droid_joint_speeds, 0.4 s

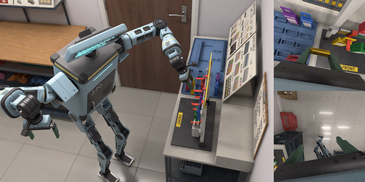R joints 60 128 -20 114 127 -103 62, 220 -508 434, 0 -1 -100, -82 -57 1, 110. L joints 115 70 -111 114 56 -65 74, 514 406 144, 48 17 -86, 33 -94 -1, 58. Torso joints 472. Base. Camera 1097 -832 1448, -47 54 -70, 81 58 -10

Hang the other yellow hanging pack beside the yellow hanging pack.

[0.00, 0.00, 0.00, 0.00, 0.00, 0.00, 0.00, 0.00, -0.17, -0.45, 0.07, 0.06, -0.16, -0.22, 0.54, 0.50, 0.000, 0.000, 0.000, 0.000]
